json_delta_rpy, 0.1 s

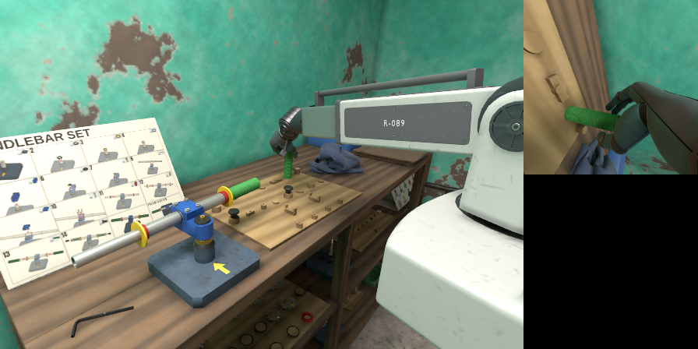R 780 -177 104, 17 -69 -71, 97 25 0, 42, tips 15 19 122, 24 76 123, 6 76 123, -9 31 78, -18 32 70. Base. Camera -58 510 433, 77 -53 -36, -56 -83 2

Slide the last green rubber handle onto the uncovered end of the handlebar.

{"arm": {"grip": 0.35}}
